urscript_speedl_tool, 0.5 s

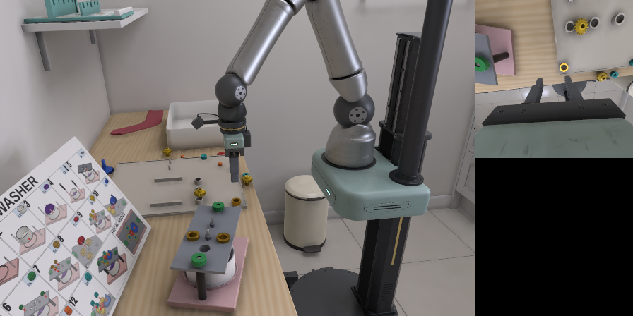R -20 446 861, 0 100 0, -8 0 100, 44. Base. Camera 1372, -1 42 91, 100 3 0

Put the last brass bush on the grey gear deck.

speedl(in_tool([-0.009, 0.056, 0.142, 0.01, 0.01, -0.07]), a=5)
rq_move(154)
set_base([0.000, 0.000, 0.000])
